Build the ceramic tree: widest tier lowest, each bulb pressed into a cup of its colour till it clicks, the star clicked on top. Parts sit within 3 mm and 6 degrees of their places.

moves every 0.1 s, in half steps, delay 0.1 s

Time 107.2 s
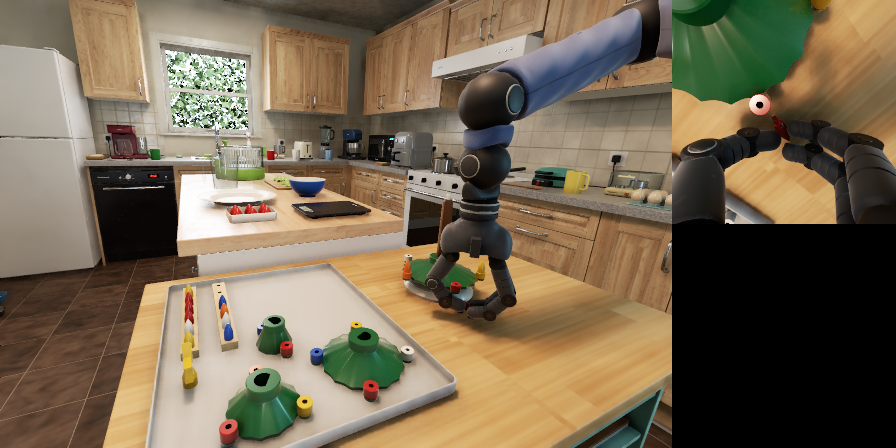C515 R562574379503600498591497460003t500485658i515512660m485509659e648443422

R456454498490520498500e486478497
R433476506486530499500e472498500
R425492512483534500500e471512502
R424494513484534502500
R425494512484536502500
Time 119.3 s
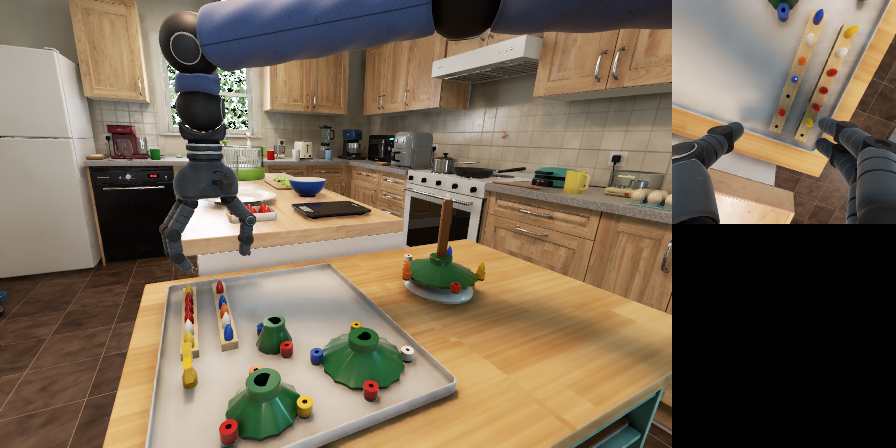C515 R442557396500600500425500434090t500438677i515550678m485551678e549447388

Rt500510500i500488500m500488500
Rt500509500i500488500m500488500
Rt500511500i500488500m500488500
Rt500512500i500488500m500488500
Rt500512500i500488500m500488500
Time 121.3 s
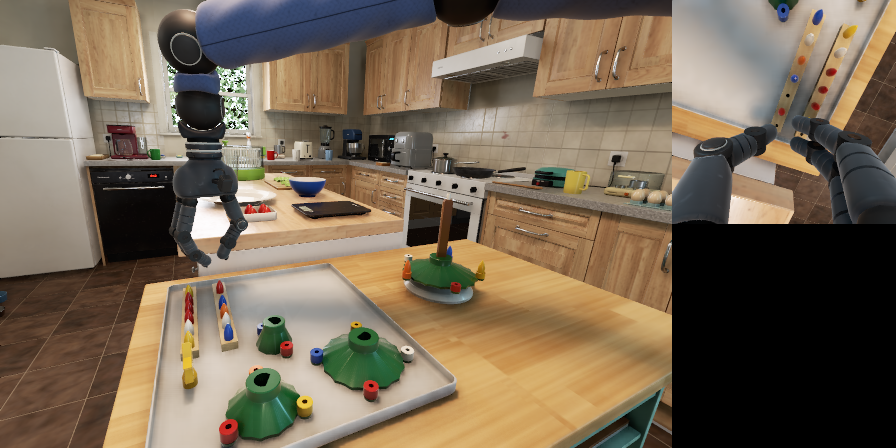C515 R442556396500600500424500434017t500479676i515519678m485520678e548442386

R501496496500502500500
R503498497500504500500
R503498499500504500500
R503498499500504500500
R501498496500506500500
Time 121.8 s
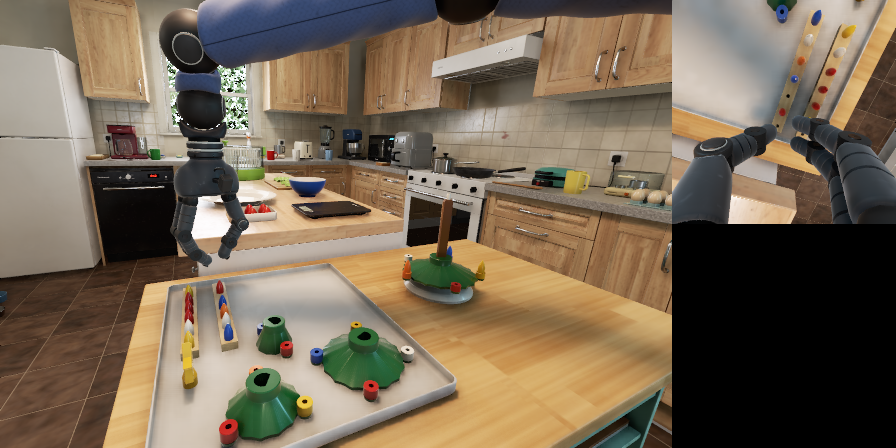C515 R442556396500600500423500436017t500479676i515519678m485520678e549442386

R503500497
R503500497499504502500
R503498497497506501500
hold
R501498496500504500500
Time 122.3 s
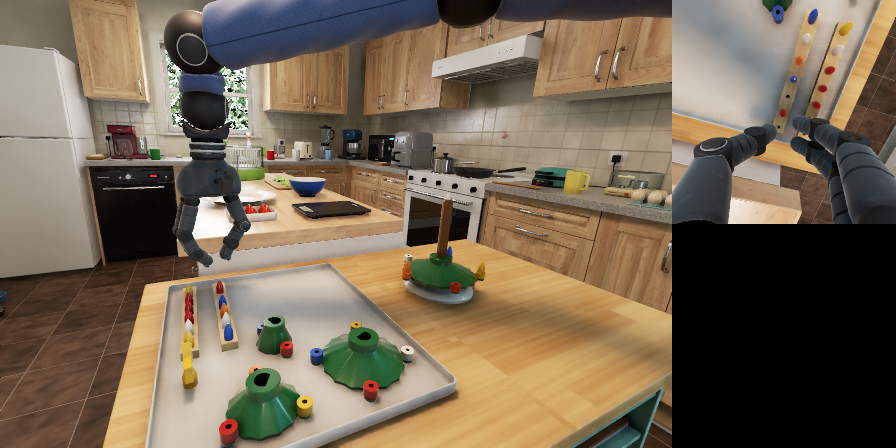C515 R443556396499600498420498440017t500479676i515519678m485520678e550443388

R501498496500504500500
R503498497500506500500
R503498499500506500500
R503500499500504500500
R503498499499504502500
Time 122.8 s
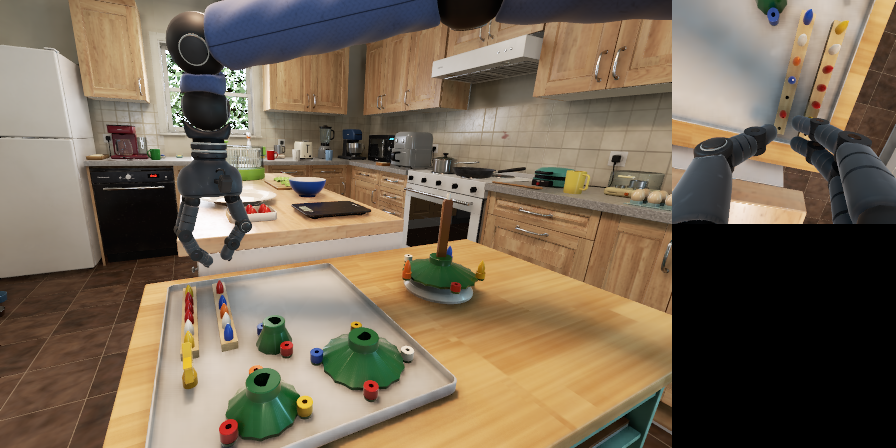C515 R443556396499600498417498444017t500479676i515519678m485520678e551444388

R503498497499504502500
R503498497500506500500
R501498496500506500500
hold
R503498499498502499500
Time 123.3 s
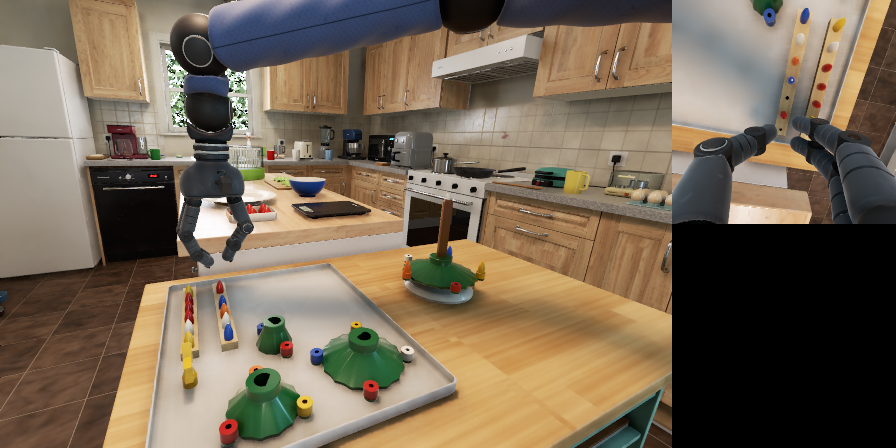C515 R444557396498600498415497448017t500479676i515519678m485520678e552444390

R503498499498502499500
R501498498
R500500496
hold
R501504496
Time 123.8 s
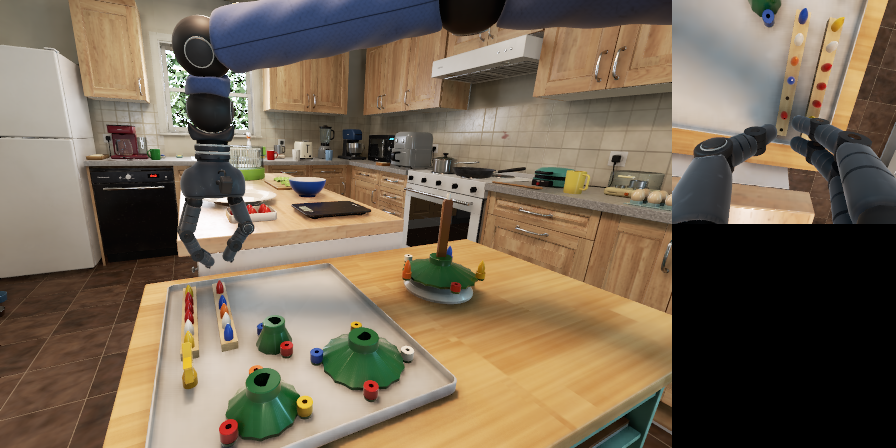C515 R444557396499600497414497448017t500479676i515519678m485520678e552445390

R501508498
R501518498
R501522498
R501520496
R501512496
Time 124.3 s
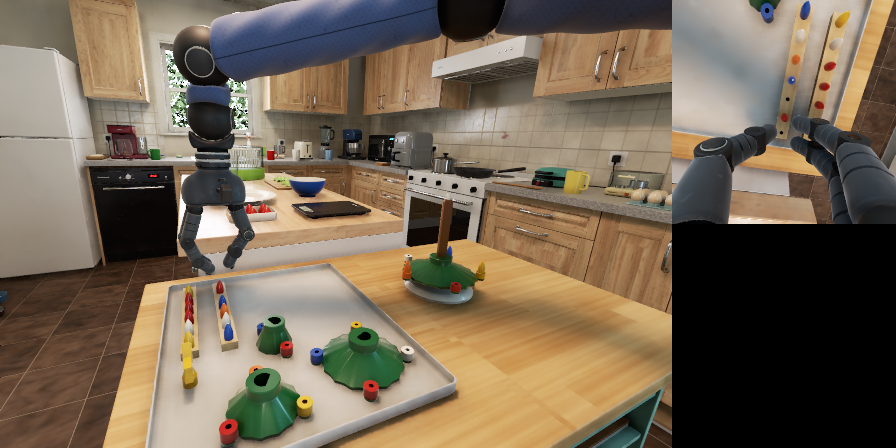C515 R444562396499600497414497448017t500479676i515519678m485520678e551448390

hold
hold
R499496497
hold
hold
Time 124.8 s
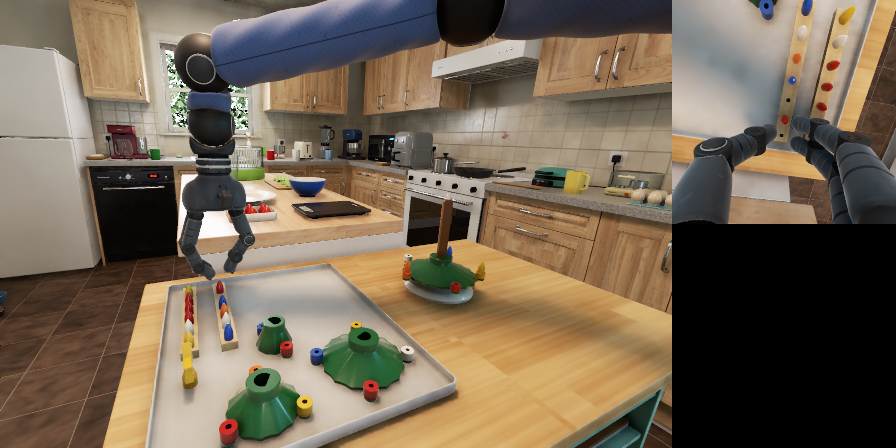C515 R444563396499600497414497448017t500479676i515519678m485520678e551448390

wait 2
R499504497
R498514499
R498524499
R499526497t500504500i500497500m500496500
R499522497i500496500m500495500
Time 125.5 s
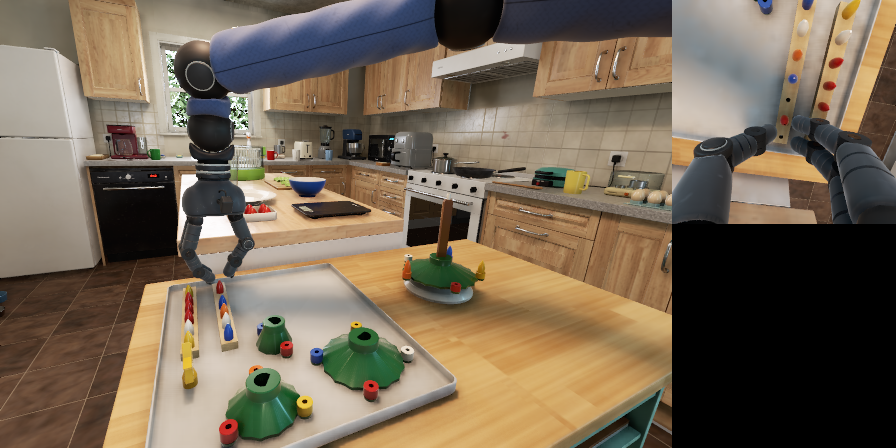C515 R444567396499600497414497448017t500480676i515519678m485520678e550452390

R499516497t500505500m500495500
R501508496t500505500i500496500m500495500
Rt500504500i500496500m500495500
Rt500504500i500496500m500495500
Rt500499500i500501500m500494500
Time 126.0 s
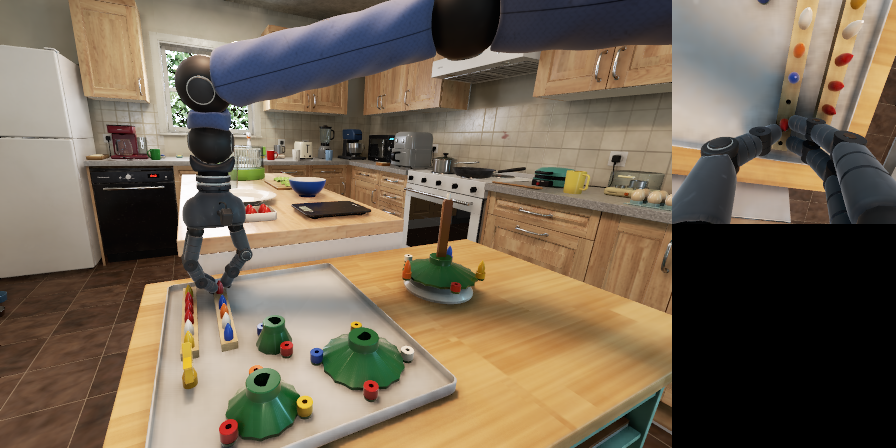C515 R444570396498600497414497448004t500486677i515514678m485512678e550453390

Rt500502499i500499499m500499499
Rt500505498i500496498m500497498
Rt500509496i500493497m500496497
Rt500509496i500492497m500495497
Rt500507497m500496498
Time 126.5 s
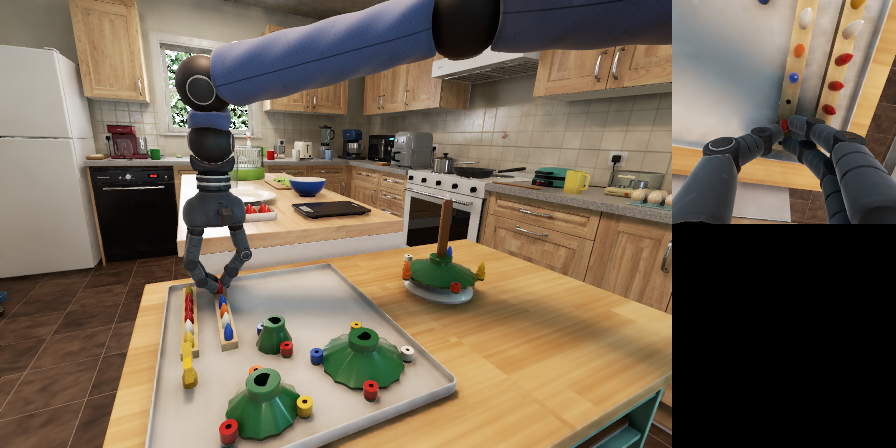C515 R444570396498600497414497448000t500489675i515514678m485506676e550453390

Ri500491497
R501496498m500499500
R501488498
R501480498
R501468498e496486494
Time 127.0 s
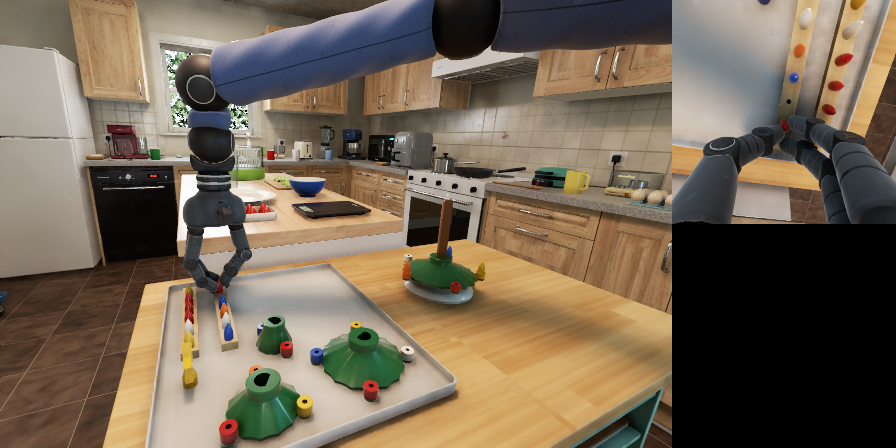C515 R444569397498600497414497448000t500489675i515514678m485505675e550452390

R501458498e500474494
R508440497500502500500
R523428496500506500500e521450506
R557440496500514500500e555446530
R591466497500520500500e581464551
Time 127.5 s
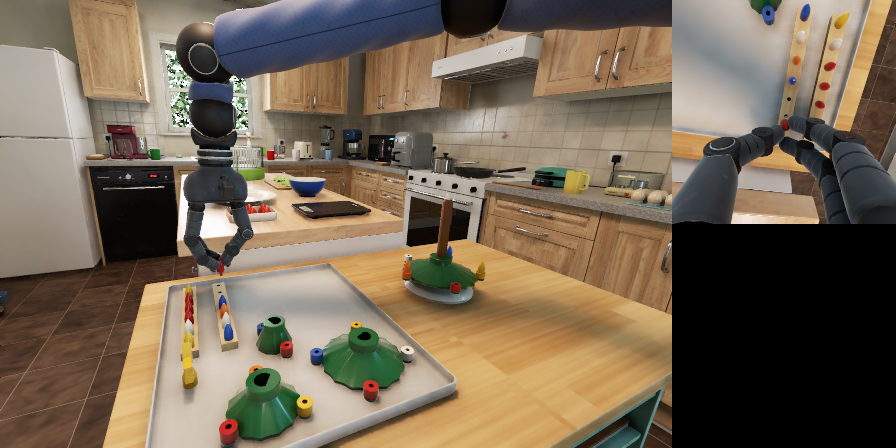C515 R447555396498600497413496451000t500489675i515514678m485505675e558440393

R610486498498524499500e596484561
R611494496498526499500
R609496495498526499500
R610496493499526497500
R610496493499524497500e596500541
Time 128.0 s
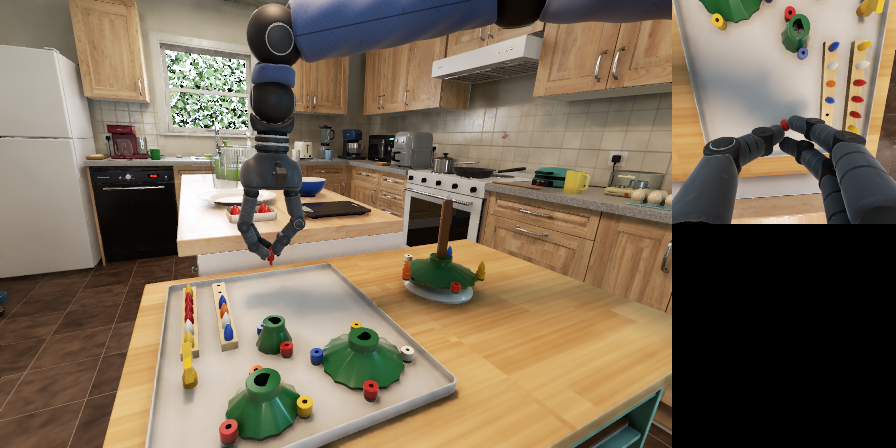C515 R476552396496600498404496472000t500489675i515514678m485505675e586437409

R609494495498524499500e592476529
R611494496498526499500e594472524
R609494495498526499500e598490525
R609496495498524499500e599508526
R611496496499524497500e602512525
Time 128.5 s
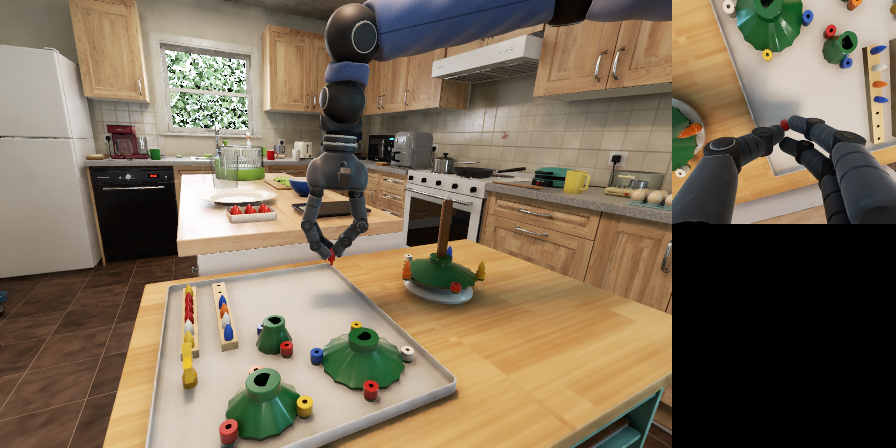C515 R506551395495600498400495496000t500489675i515514678m485505675e614432417

R611496496499526497500e604510519
R607494494498526499500e602512514
R610494493498526499500e608512510
R609494495498524499500e607514505
R607496494499524497500e604518502
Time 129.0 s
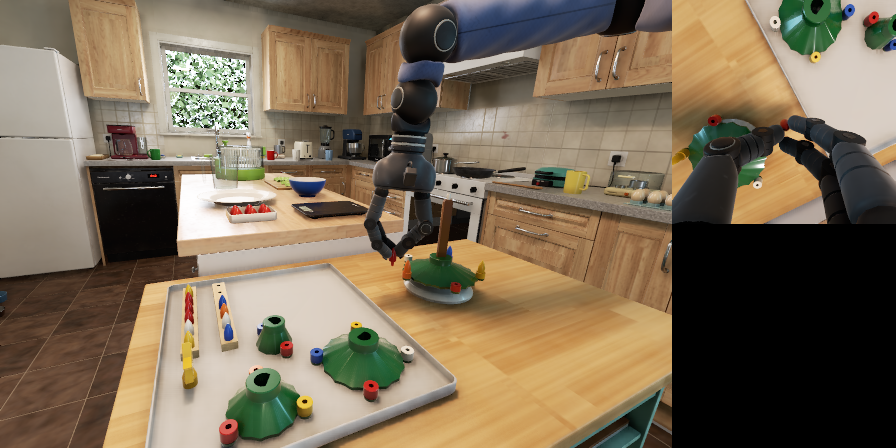C515 R536551395494600498402495519000t500489675i515514678m485505675e644434420

R600496496499522497500e604514497
R583498496499520497500
R566500496501516498500
R549504495501512498500
R534508496500508500500
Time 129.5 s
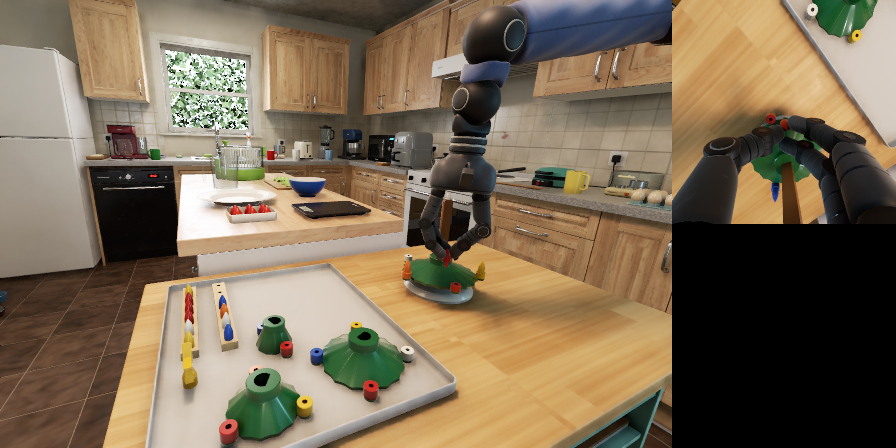C515 R559551394494600499407495537000t500489675i515514678m485505675e665438419

R519516496
R507522498
R499518497499500497500
R499510497
R499504497t500505498i500490496
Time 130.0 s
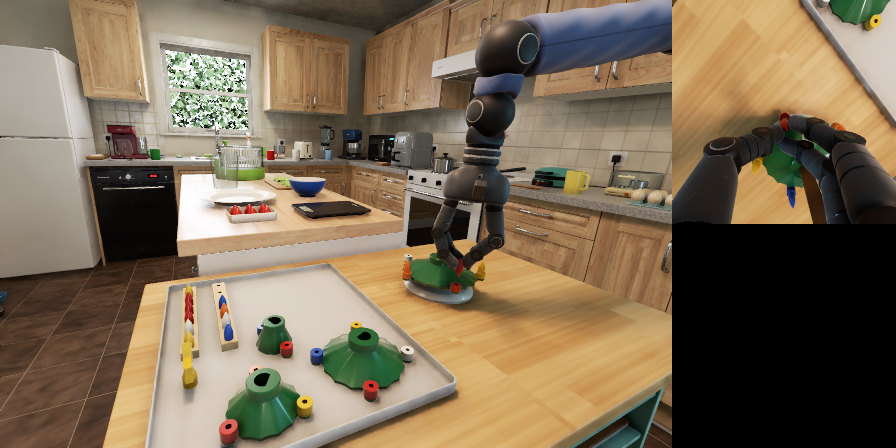C515 R562556394495600498408496539000t500489675i515514678m485505675e667441420

hold
hold
hold
hold
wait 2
R501502496501500503500
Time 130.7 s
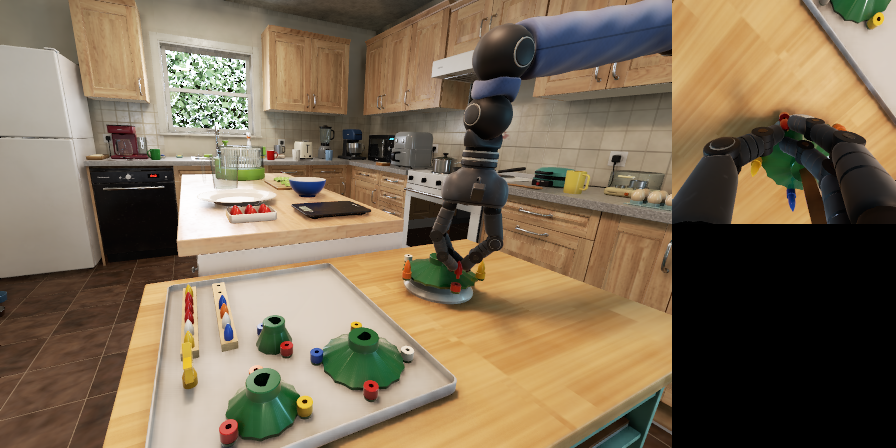C515 R562556394495600499408496539000t500489675i515514678m485505675e666441420

R501506496502500505500
R501508496502500507500
R501508498
R500506500500500504500
R498506499
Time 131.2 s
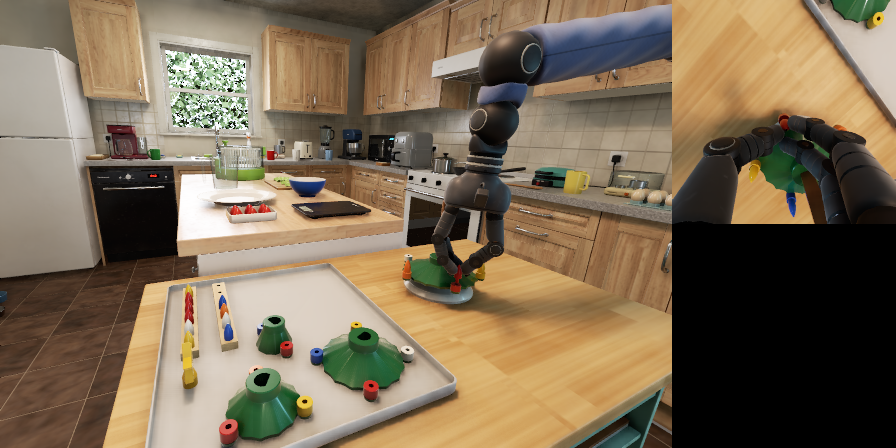C515 R562559395491600499408492539000t500489675i515514678m485504675e670444420

R501504498
R501502498e501496498
Re500498500
hold
hold
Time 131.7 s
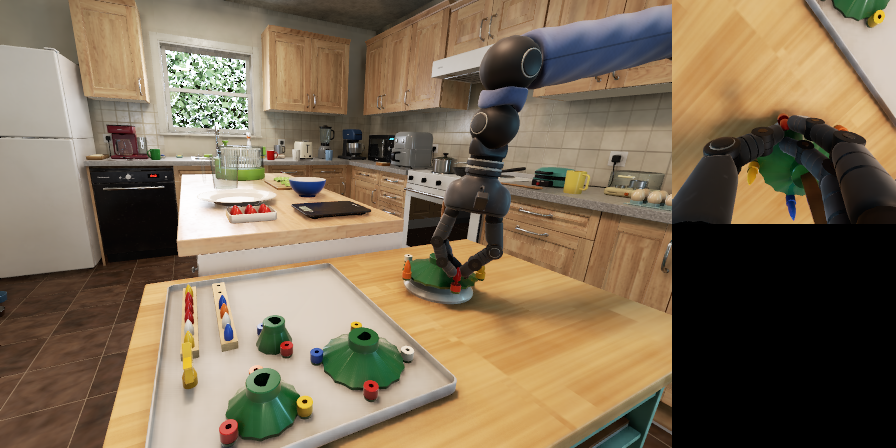C515 R562560395490600499408491539000t500489675i515514677m485504675e670444419

hold
hold
R500502496t500511495i500486494m500495498
R500506496t500517492i500482492m500491496
R501510496i500481492m500491496
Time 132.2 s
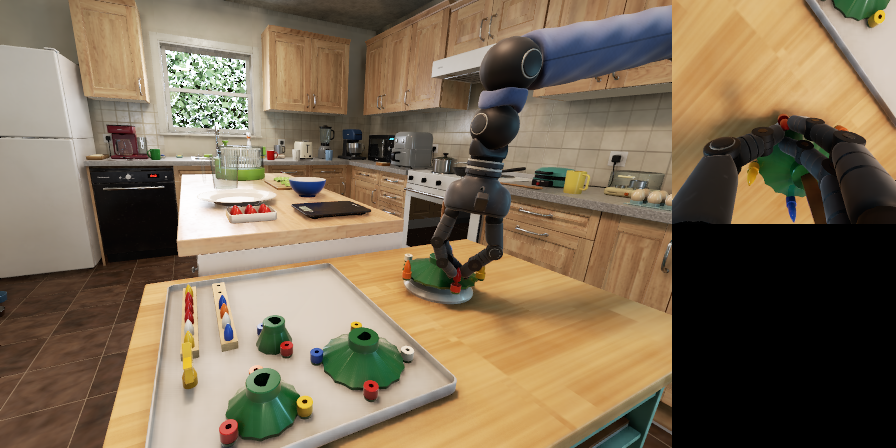C515 R562560395490600499408491539000t500490675i515513677m485502675e670444419

R501514496
R501520496
R501524496
R503526497t500518491i500483493
R503528497
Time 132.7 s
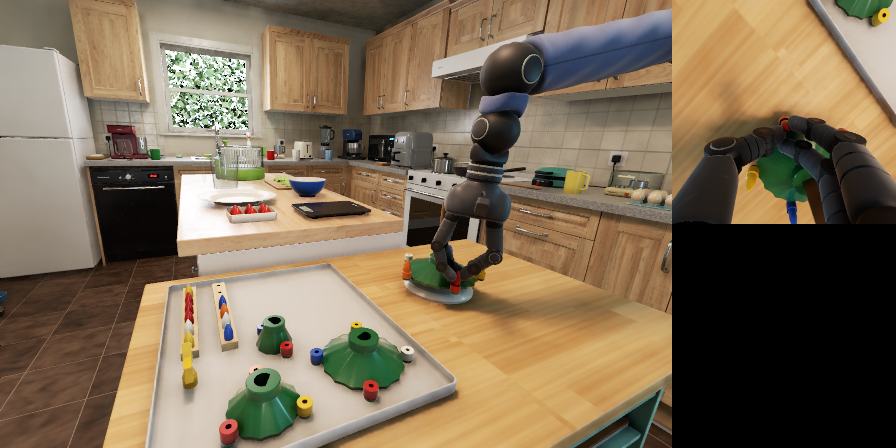C515 R562563394489599499409491539000t500491674i515514677m485502674e671446420

R501522496
Rt500513494i500486496m500494497
R501512496t500504498i500495499m500498499
R501504498t500499500i500500501m500501500
R499498497t500498500i500501500m500502500
R499492497t500497500i500503500m500503500
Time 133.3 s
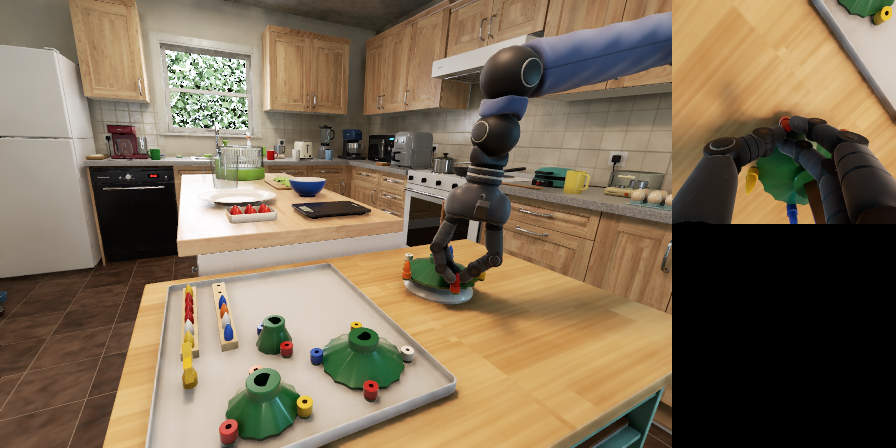C515 R562563395490599499409491539000t500490674i515516677m485503675e670446420

R499492497t500496500i500504499m500504500
Rt500492501i500506500m500512502
Rt500492502i500505501m500513503
Ri500501501m500511503
Ri500498501
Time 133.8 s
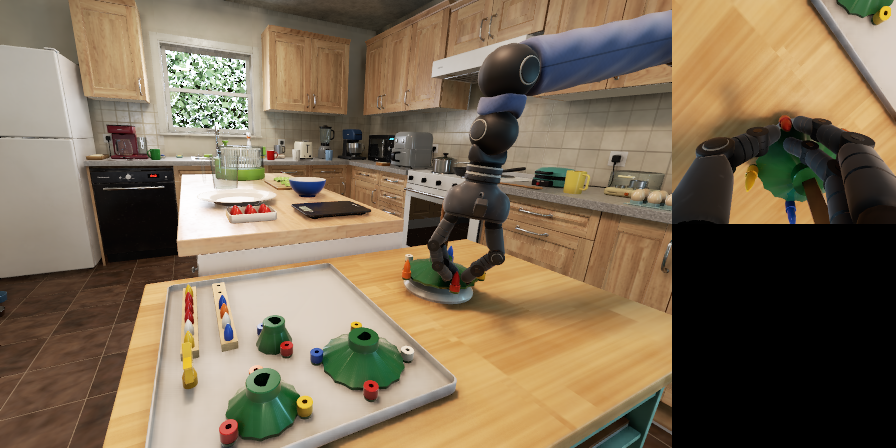C515 R562562395490600499408491539014t500481675i515522677m485515676e670446420

Rm500503501
Rt500499501
Ri500499500
Rm500501500
hold
R501494498
R501484498
R497472497
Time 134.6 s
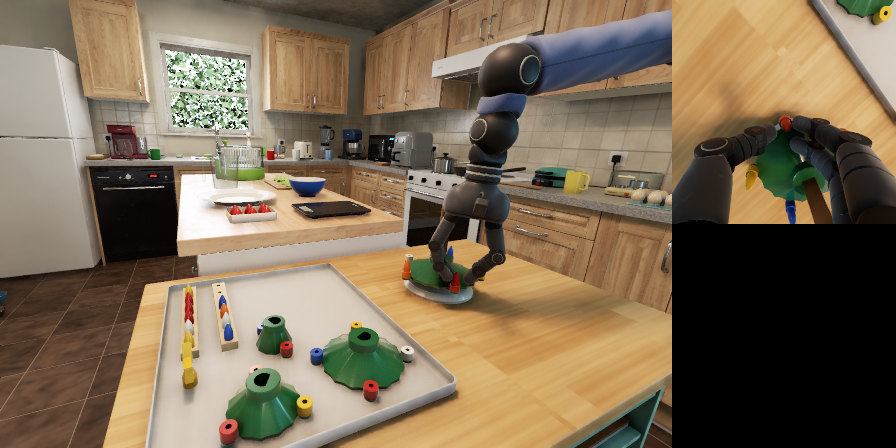C515 R562562395490600499408491539018t500479677i515520678m485519678e671445420

R486456492501496498500e490476498
R470446488501490498500e475466499
R437462480501482498500e438470506
R408488473501472498500e399478510
R392502469501468498500e379486509
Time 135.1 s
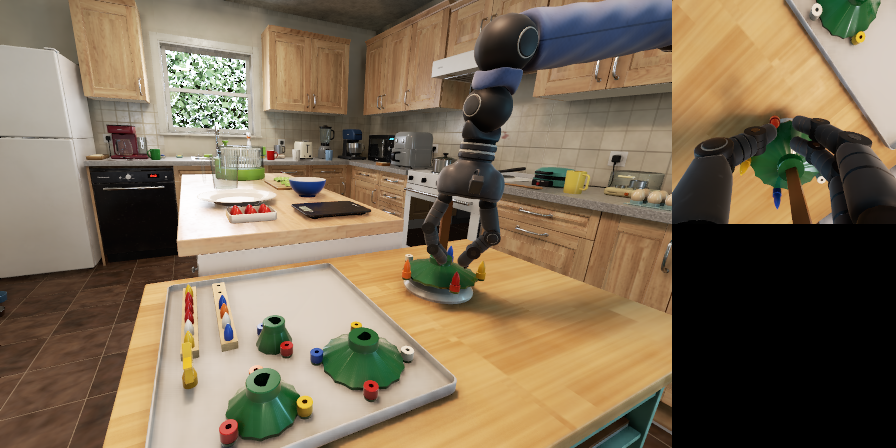C515 R552552392491600499405492530018t500479677i515520678m485519678e656437420

R390502468501468498500e378490504
R393502467500468500500e382496499
R393502465500466500500e386496495
R393500465500466500500e385496487
R393500467502468501500e389496483
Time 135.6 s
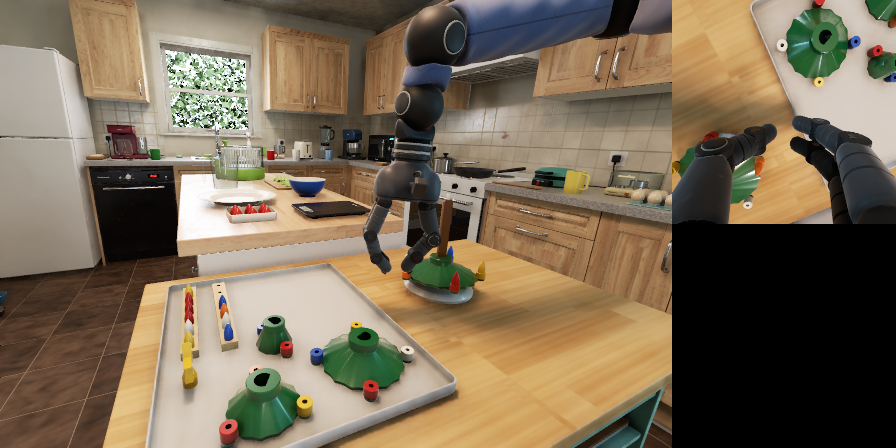C515 R523554383494600496400494499018t500479677i515520678m485519678e622434419

R393502467502468501500e392500480
R393502467502468501500e391500473
R392502469502468501500e391496466
R393502467502466501500
R393500467502466501500
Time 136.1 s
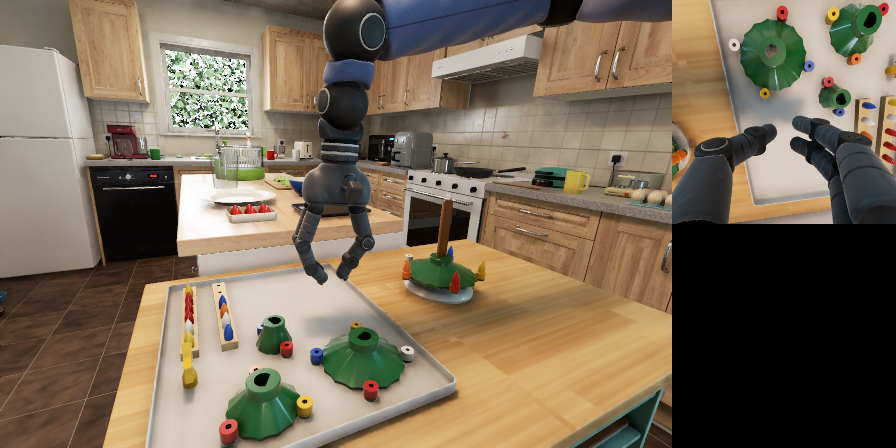C515 R494555375496600496405495469018t500479677i515520678m485519678e591432410

R393502467502468501500
R393502467502468501500e396502447
R393502467502468501500e398500441
R393500467502468501500e401502436
R398500469502470501500e407508436
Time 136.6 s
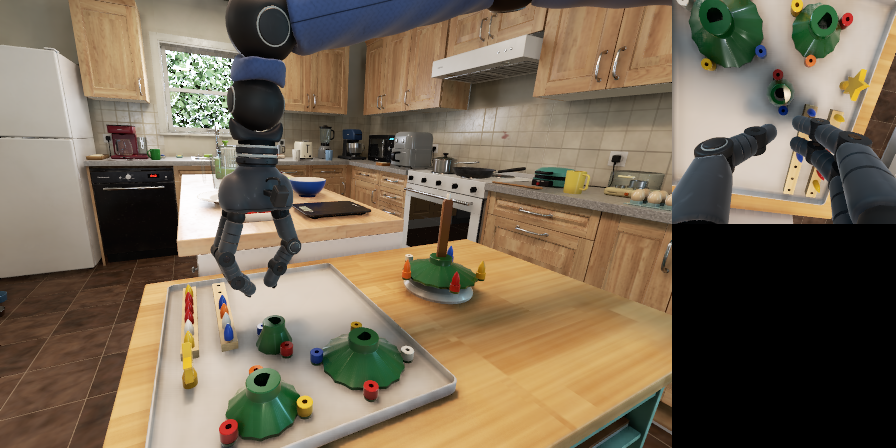C515 R465556367499600495419496441018t500479677i515520678m485519678e563432395

R414502473502474501500e420510441
R433504478502480501500e439512453
R453508484501484503500e454510463
R466510489501488503500e465514474
R481516493
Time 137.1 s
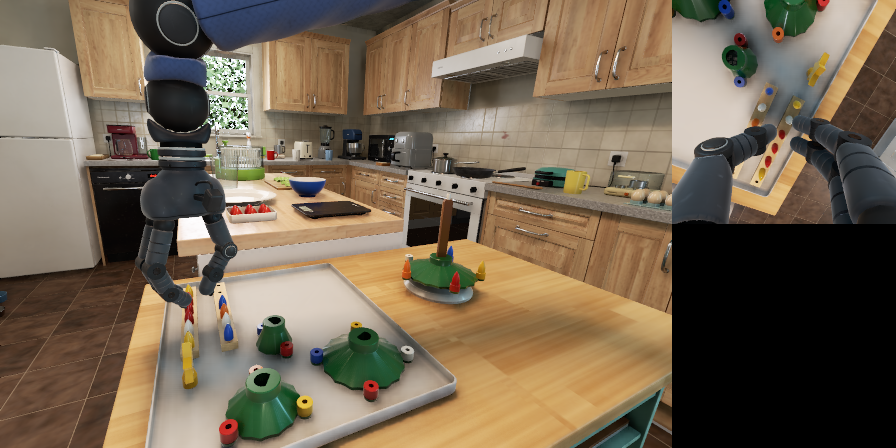C515 R445558361500600496433497426018t500479677i515520678m485519678e547434382

R494522493
R501520498502500501500
R501512498
R499504497
hold
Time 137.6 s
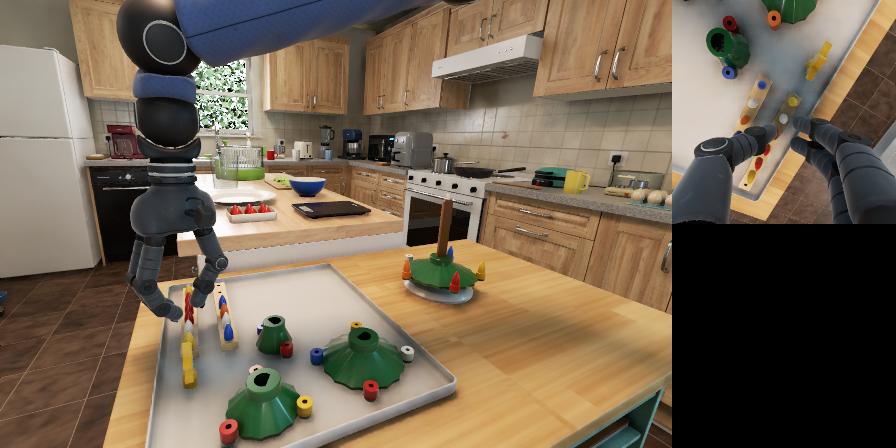C515 R444563361499600497434497425018t500479677i515520678m485519678e545437382

hold
R501498496
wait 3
R501506498
R501514498
R501522498
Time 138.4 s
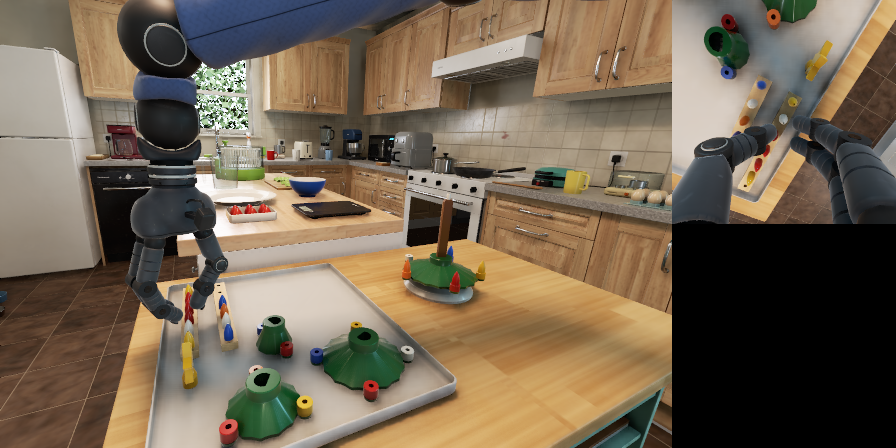C515 R444564361499600497434497425018t500479677i515520678m485519678e545438382

R501526498t500505500i500496500m500496500
R501524498t500506500i500495500
R501516498t500506500m500496500
R501506498t500506500i500495500m500496500
Rt500506500i500495500m500496500
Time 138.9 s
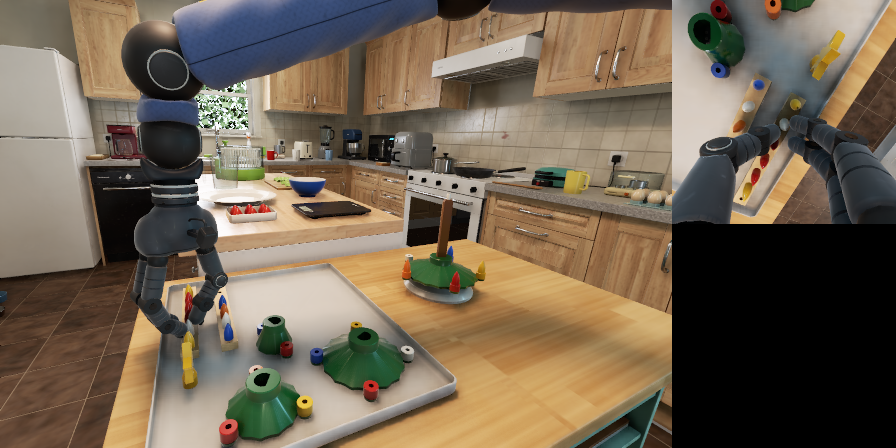C515 R444570361499600497434497425008t500485677i515515678m485515678e545442382

Rt500506500i500495500m500496500
Rt500500499i500500499m500495500
Ri500500499m500495500
Rm500495500
Rt500506498i500496499m500499499
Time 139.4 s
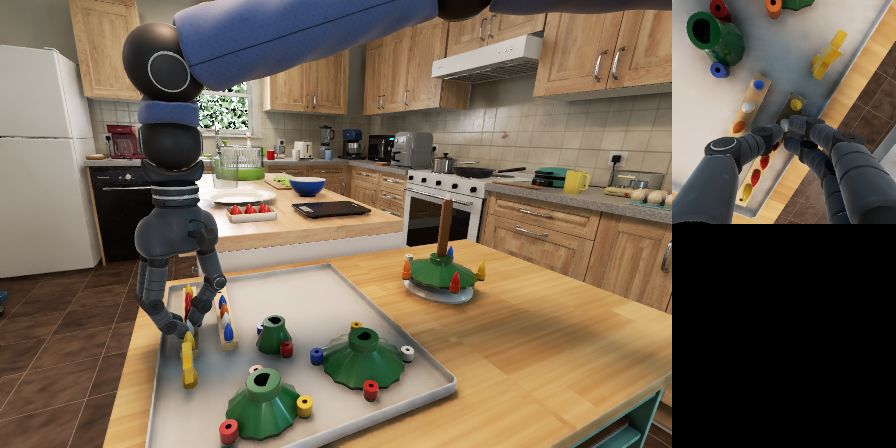C515 R444570361499600497434497425002t500487677i515515678m485509678e545442383

Rt500510497i500493498m500498498
Rt500512496i500490497m500497497
hold
Ri500489496
R501490498t500508497
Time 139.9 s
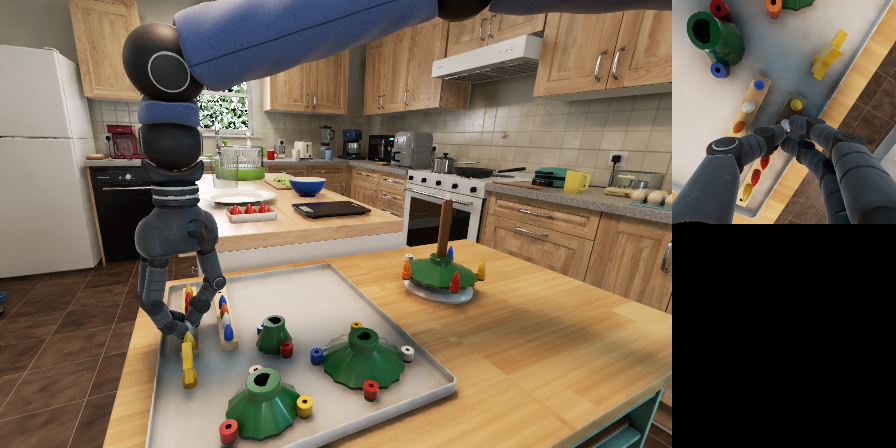C515 R444570361499600497434497425000t500491676i515515679m485506675e545442383

R501480498i500488496
R501468498e501484496
R503456499e506472496
R511436504
R525426514
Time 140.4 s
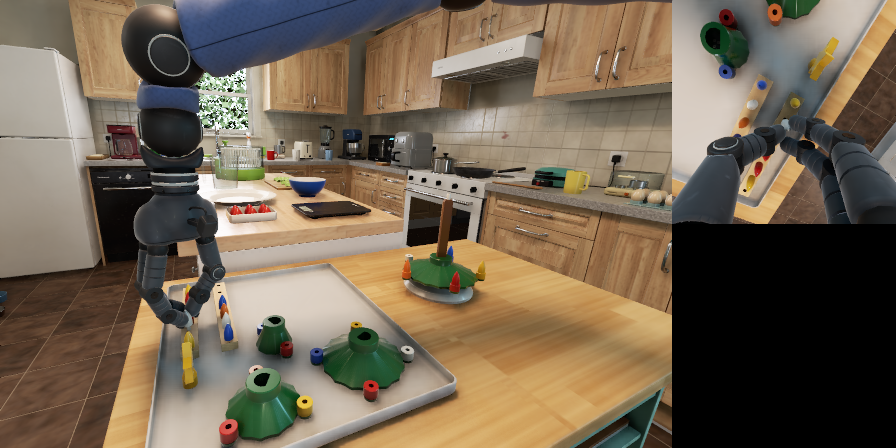C515 R445563361499600497434497425000t500491676i515515679m485506675e547435383

R552442533
R577470551e570478551
R589488563e581486557
R592494561498500499500e583490556
R592496561e585492552
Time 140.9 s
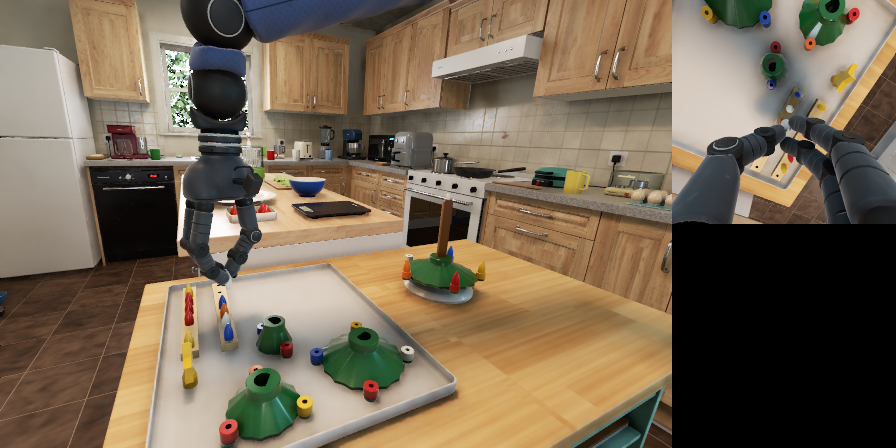C515 R462553374498600497434496425000t500491676i515515679m485506675e567428396

R590494561500500500500e586492548
R591494559e586496544
R593494560e587496540
R592494561e587496536
R592494561e588498534
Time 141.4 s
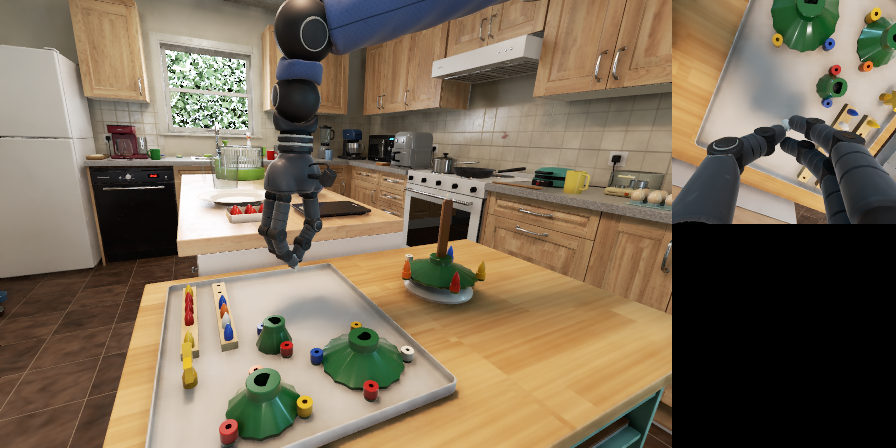C515 R487552391498600496434496425000t500491676i515515679m485506675e593425408

R592494561e589500530
R592492561500500500500e591500527
R590492561e590500522
R592494561e589502519
R590494561e586504516
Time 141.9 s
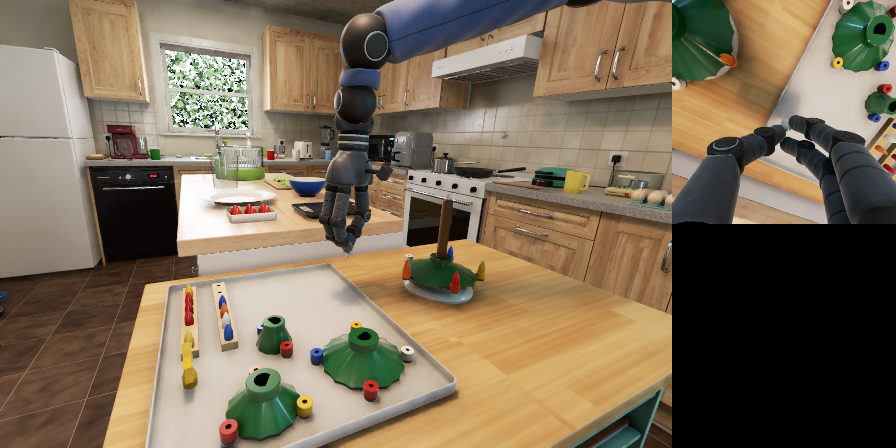C515 R512551409497600496434495425000t500491676i515515679m485506675e619424415

R590494561e589502513
R590494561e586506510
R587494557500500500500t500507497i500487495e586524512
R574496548e576540514
R560500538
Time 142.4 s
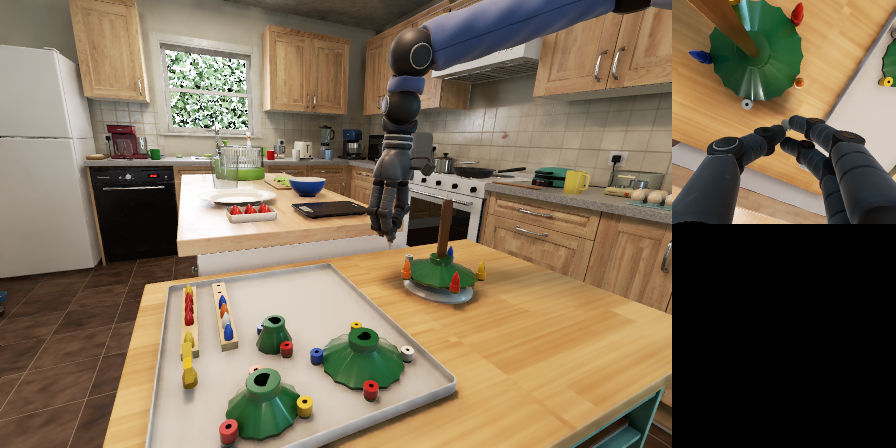C515 R536550426496600496434494425000t500491676i515515679m485506675e643428418

R543504527
R528506517
R514514508
R506520502
R503518499
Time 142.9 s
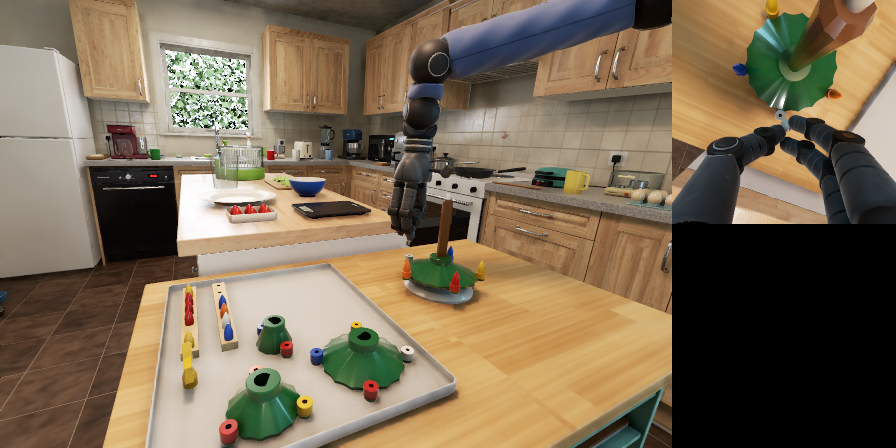C515 R545553432497600496434495425000t500491676i515515679m485506675e649431419

R501512498
R501504496
hold
hold
R499498497
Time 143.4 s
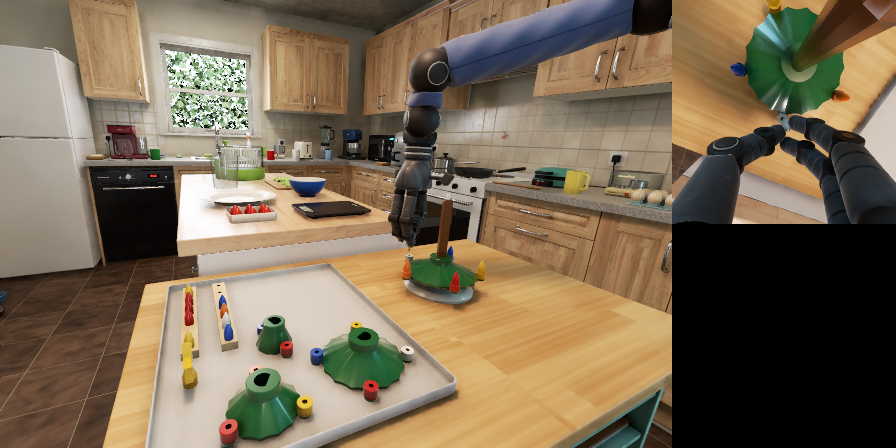C515 R545556432497600496434495425000t500491676i515515679m485506675e649432420

R499498497
hold
hold
R501498498498500499500
R502500501496500500500
